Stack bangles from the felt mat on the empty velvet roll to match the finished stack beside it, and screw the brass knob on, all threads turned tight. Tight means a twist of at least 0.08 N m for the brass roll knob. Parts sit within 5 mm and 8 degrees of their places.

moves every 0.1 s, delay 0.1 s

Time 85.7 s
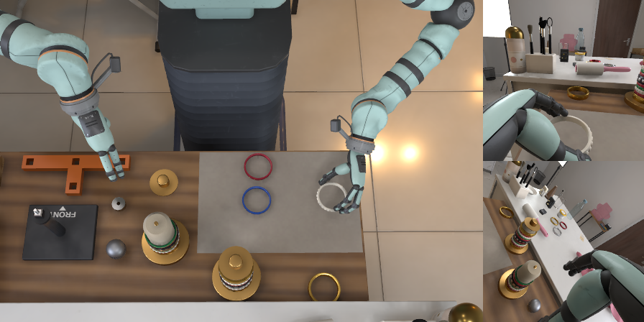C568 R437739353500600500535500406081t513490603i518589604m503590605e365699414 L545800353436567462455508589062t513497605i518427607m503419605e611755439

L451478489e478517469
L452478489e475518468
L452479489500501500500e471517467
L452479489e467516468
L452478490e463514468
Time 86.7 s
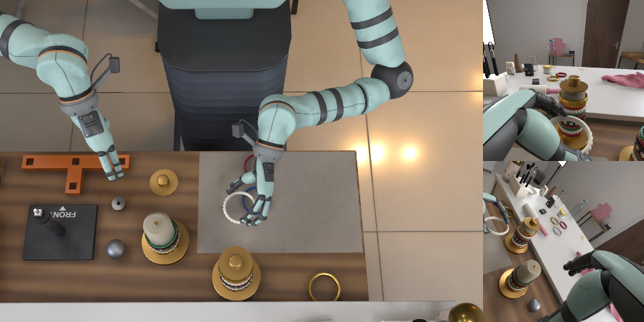C568 R437739353500600500535500406081t513490603i518589604m503590605e365698414 L494779340436567462456508589062t513497605i518427607m503419605e577768408

L452480490e453495477
L452482489e453491479
L452486489e453488483
L454492490e455487487
L463498492e465489492
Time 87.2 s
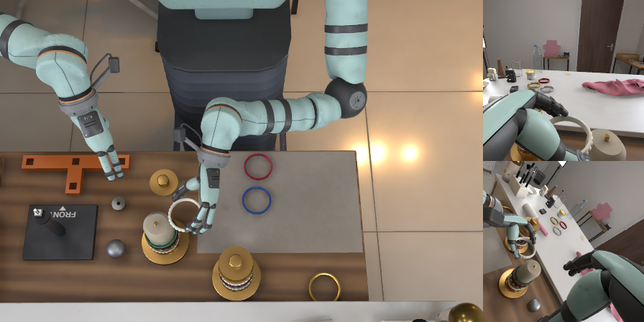C568 R436739353500600500535500406081t513490603i518589604m503590605e365698414 L464770332436567463456508589062t513497605i518427607m503419605e546763395

L475500495e475492495
L489500498
L498499500
hold
hold
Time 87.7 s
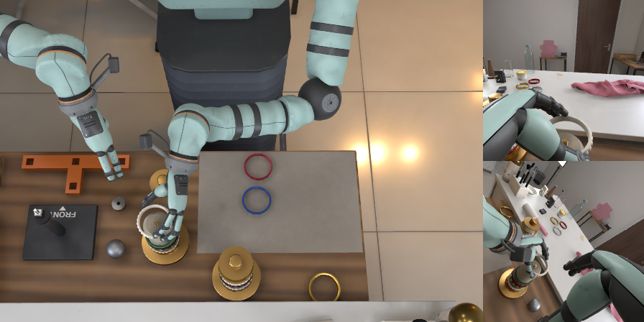C568 R437739353500600500535500406081t513490603i518589604m503590605e365698414 L454770330436567462456508589062t513497605i518427607m503419605e539761393

hold
hold
L502499500
L503499500
hold
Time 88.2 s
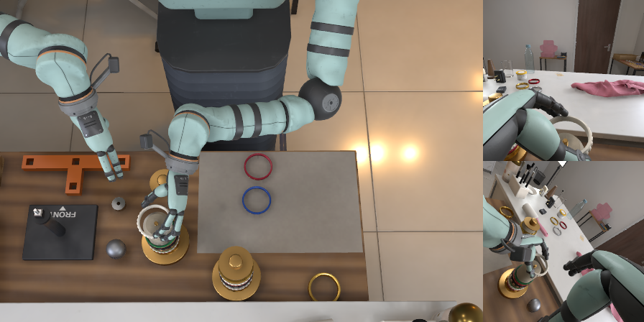C568 R436739353500600500535500406081t513490603i518589604m503590605e365698414 L454771329436567462456508589062t513497605i518427607m503419605e539761393

hold
hold
L501505502
L500512502
L500516502
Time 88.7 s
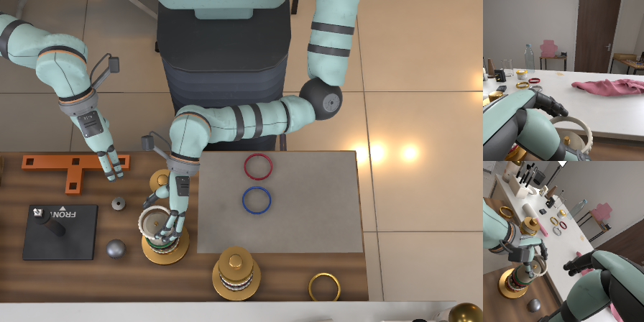C568 R437739353500600500535500406081t513490603i518589604m503590605e365698414 L454774330436567462456508589062t513497605i518427607m503419605e540762394

L501519502
L501523501e501504503
L501525501t499492500m501507500e501503503
L501521502t500498500i499502500m500502500e500504503
L500514502t500501500i500501500m500499500e499503502
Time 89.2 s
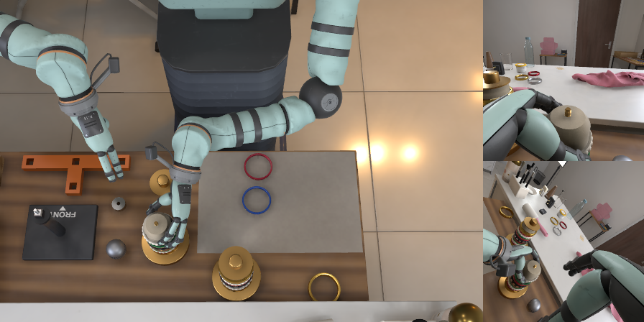C568 R437739353500600500535500406081t513490603i518589604m503590605e365698414 L454786329436567462456508589063t513498605i518425607m503419605e540765396

L500506502t500501500i500500501m500499500
Lt500502500i500499500m500498500
L501499502t500502500i500499500m500498500
Lt500505500i500497500m500496500
Lt500506499i500493499m500497500
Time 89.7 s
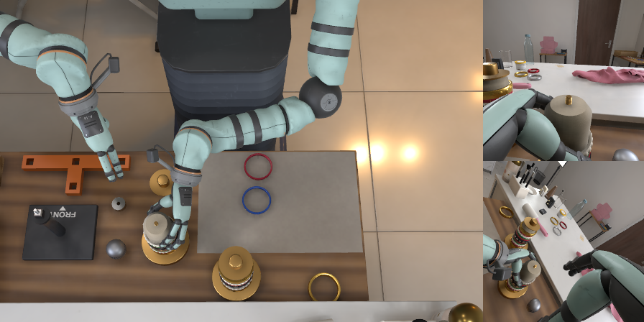C568 R437739353500600500535500406081t513490603i518589604m503590605e365698414 L454788330436567462456508589070t513501605i518421606m503415605e540765397

Lt500506499i499491498
Li499492498
Li500495499
L502499502i501500500
L511501507i500502501
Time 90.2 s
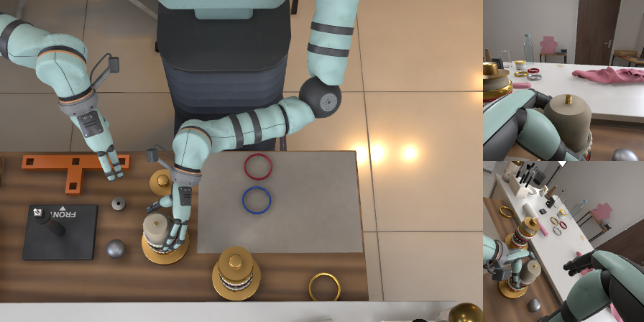C568 R436739353500600500535500406081t513490603i518589604m503590605e365698414 L454789330436567462456508589081t513507604i518412604m503414605e540766397

L521504513
L531506520500499500500e530513512
L539508526500498500500e537515518
L540509531500497501500e537518524
L539509534500495500500e533518529
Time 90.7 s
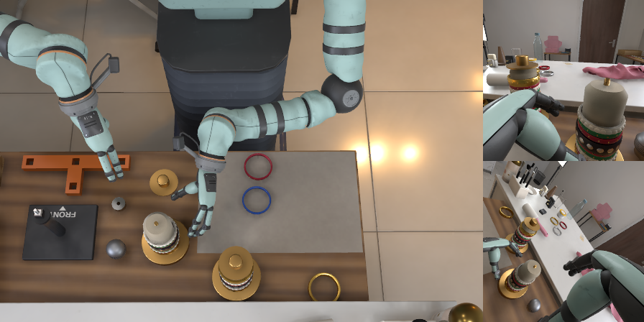C568 R437739353500600500535500406081t513490603i518589604m503590605e365698414 L471793342437567461454508588081t513507604i517413605m503414605e557774406

L538508536500494500500e530517532
L538507537500494500500e527519540
L538508537500494500500e524520546
L538508536500494500500e525514544
L538508536500494500500e524510547
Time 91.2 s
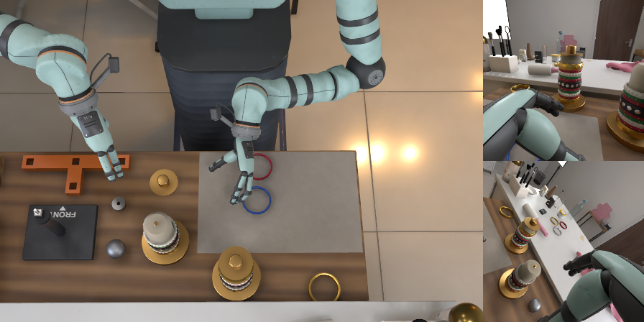C568 R437739353500600500535500406081t513490603i518589604m503590605e365698414 L492798362441567454444508583081t513507604i517413605m503413605e573783428

L538508536500493500500e523507551
L537508536499493500500e523501549
L535508535499494500500e520498551
L528506528500495500500
L520504519500496500500
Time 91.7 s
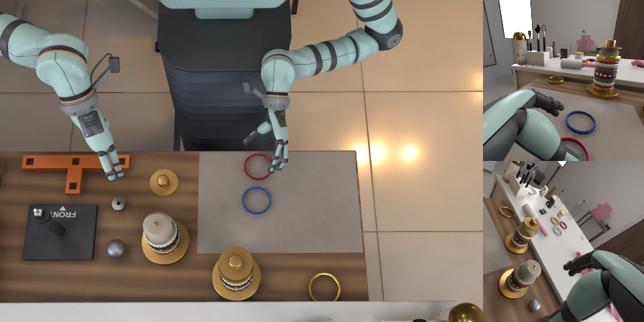C568 R437739354500600500535500406081t513490603i518589604m503590605e365698414 L511802380447567448436508576081t513507604i517413605m503413605e584784455

L511502510
hold
hold
hold
hold
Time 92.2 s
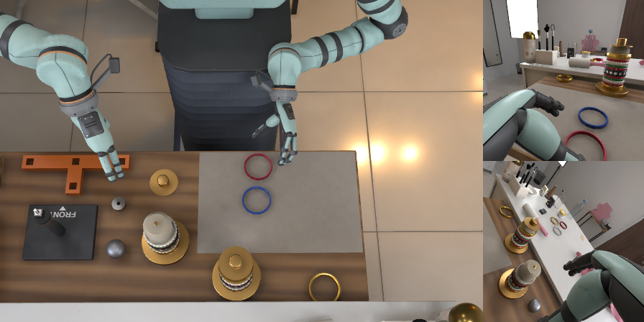C568 R437739353500600500535500406081t513490603i518589604m503590605e365698414 L514803382448567447434508575081t513507604i517413605m503413605e586783458

hold
L494504494
L487510488
L485516487
L488521489e482509498
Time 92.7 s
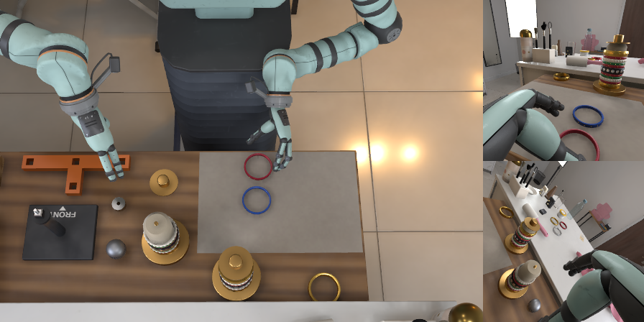C568 R437739353500600500535500406081t513490603i518589604m503590605e365698414 L509808378448567447434508575081t513507604i517413605m503413605e581785454

L494518494e487506503
L499512499e495502502
L501506502500500500500e499500500
hold
hold
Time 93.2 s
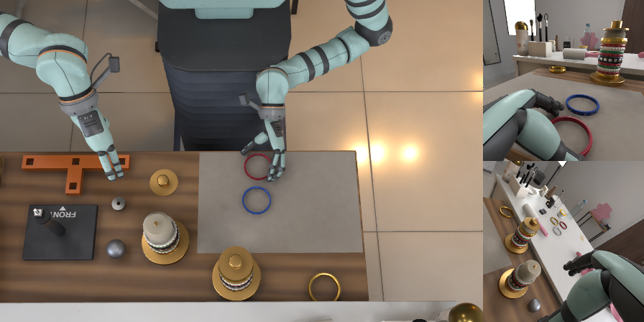C568 R437739353500600500535500406081t513490603i518589604m503590605e365698414 L507814376448567447434508575081t513507604i517413605m504413605e578787455

L500499500t499495500i500502500m500503500
Lt499493500i500508500m500505500
Li500505500m500505500
Lt499494500i500504500m500506500
Li500503500m499506500
Lm499506500
Lt500493500i500504500m499502500
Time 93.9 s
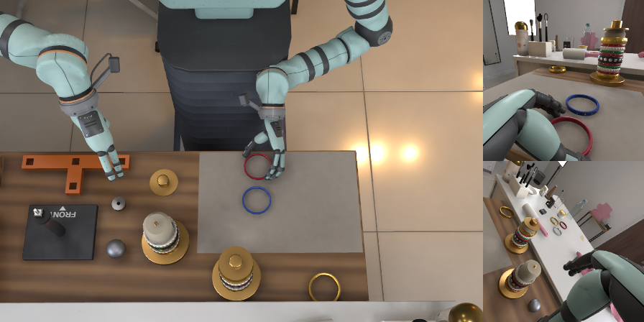C568 R437739353500600500535500406081t513490603i518589604m503590605e365699414 L507814376448567447434508575066t513499604i517422605m504420605e578787455

Lt500487501i500506501m499504501
Lt500486500i500507500
Lt500492500i500503500m500503500
L501498501t499495500m500505500
L501488500t499497500i500497500m500505500
L498477498t499498500
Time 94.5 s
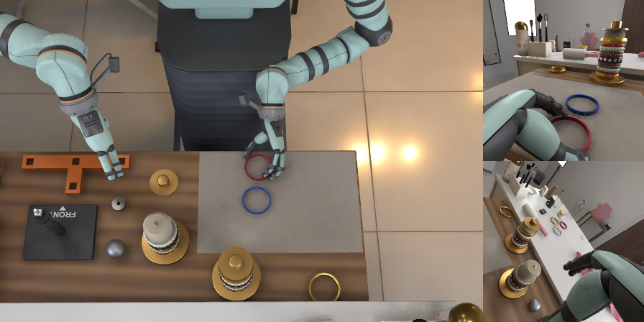C568 R437739353500600500535500406081t513490603i518589604m503590605e365699414 L507813376448567447434508575059t513495605i517428606m504417605e578787455

L490468492500502500500t499499500i500497500e491503489
L482462485500503500500m500504500e484504478
L475464479500504500500e476505470
L471469474500505500500t500498500i500499500e471504466
L469470473499505500500e470502464
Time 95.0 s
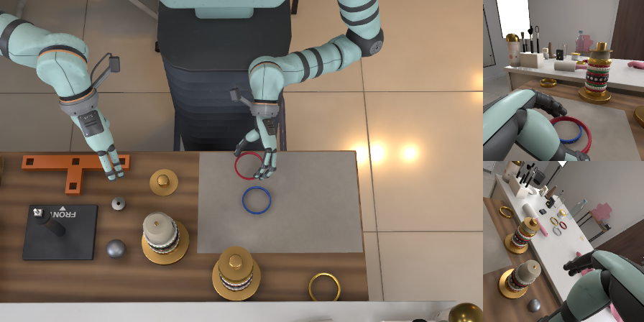C568 R437739353500600500535500406081t513490603i518589604m503590605e365698414 L498796368445567450438508578062t513496604i517425606m504418605e567789443

L469469473499505500500t500498500e469498464
L469470474500505500500e469494464
L470470474500505501500e470491464
L470470474500505501500e473487463
L470471473499505500500e479479457
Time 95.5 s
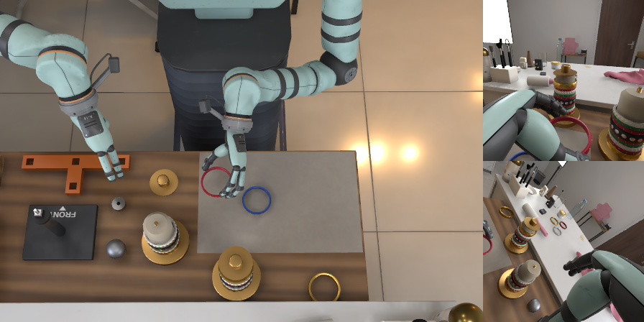C568 R437739353500600500535500406081t513490603i518589604m503590605e365698414 L480780353441567455446508584063t513497604i517424606m504419605e550785423

L468474472499505500500e481475457
L467480471500505500500e478475464
L466488470500505501500e477476470
L467494471499504501500e478476474
L474499476e482480481
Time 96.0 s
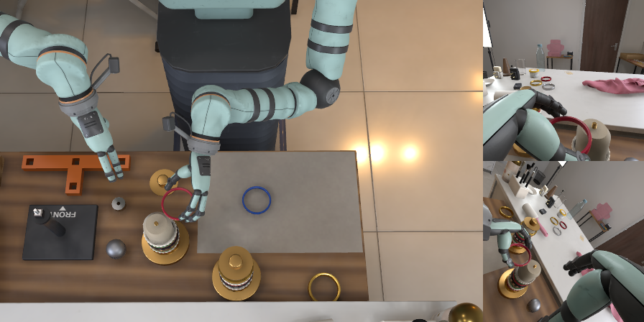C568 R437739353500600500535500406081t513490603i518589604m503590605e365698414 L463771338437567461453508588063t513497604i517424606m504419605e540774406

L482501483500502500500
L493500492
L500499499
L502499501499500501500
hold
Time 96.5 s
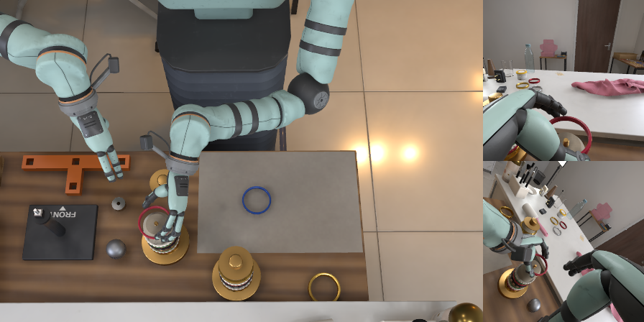C568 R437739353500600500535500406081t513490603i518589604m503590605e365698414 L454771330436567463456508589063t513497604i517424606m504419605e534768400

hold
L501505501
L500511502
L500515502
L501517501
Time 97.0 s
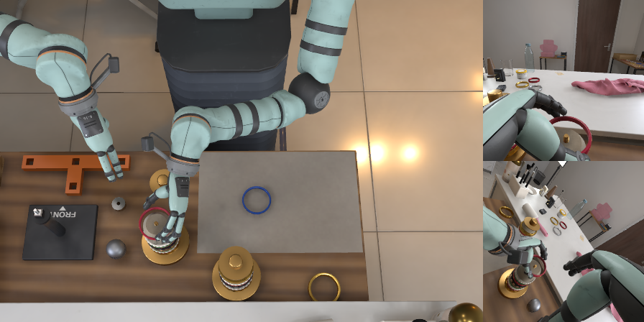C568 R436739353500600500535500406081t513490603i518589604m503590605e365698414 L454775330436567462456508589063t513497604i517424606m504419605e535769401

L502519501
L502519502t500498500m500502500e503502501
L501516501t500499500m500501500
L501511501t500501500m500499500
L501505501t500501500i500499500m500498500
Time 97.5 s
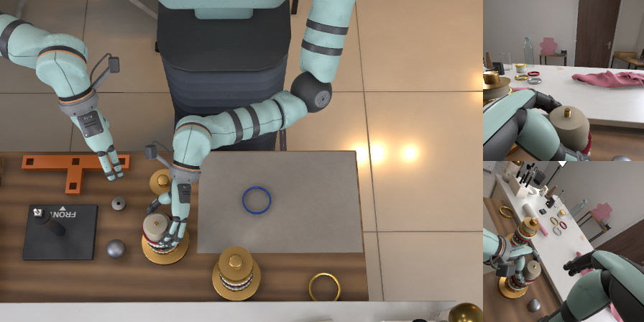C568 R437739353500600500535500406081t513490603i518589604m503590605e365698414 L454785330436567462456508589064t513497604i517424606m504418605e536771403

Lt500502500i500498500m500498500
Lt500503500i500497500m500497500
Lt500508500i500494500m500495500
Lt500509500i500492500m500494500
Lm500497500
Lm500501500
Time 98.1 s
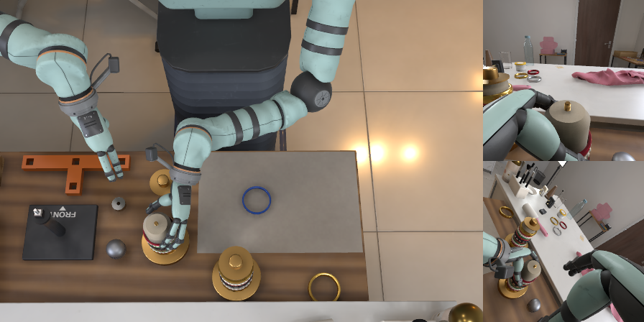C568 R437739353500600500535500406081t513490603i518589604m503590605e365698414 L454786330436567462456508589078t513505604i517417606m504413605e536771403

L506500505i500499500
L515502510
L527505514500499500500
L538508517500497500500e531516516
L545509516500493500500e531516520
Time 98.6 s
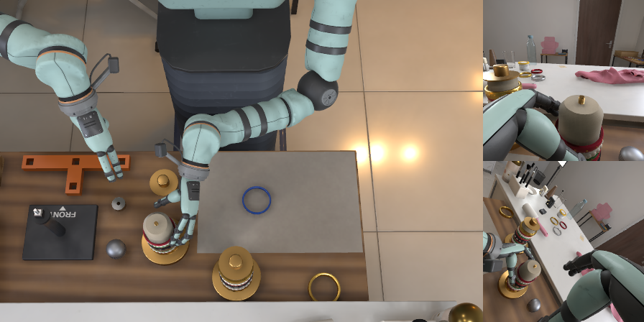C568 R436739353500600500535500406081t513490603i518589604m503590605e365698414 L462788334436567462455508589081t513508604i518413605m504413605e546777409

L548509512500488500500e524516524
L548507508500484500500e517515524
L548507504500482500500e512513523
L548507501500482500500e510510521
L549507498500482500500e508508518
